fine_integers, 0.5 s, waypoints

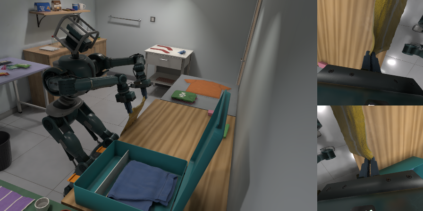R 499 -126 976, 30 6 -95, 95 -1 31, 5. L 495 116 974, 30 -6 -95, -95 0 -30, 3. Base. Camera 1039 -1246 1646, -27 85 -45, 93 35 9
49870,-12584,97622,20756,20790,3841,504,49489,11591,97427,-20678,20946,-3843,302,0,0,0

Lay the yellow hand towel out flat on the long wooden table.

49981,-12589,97542,20757,20799,3835,697,49603,11600,97356,-20706,20964,-3809,269,13363,-11,-17
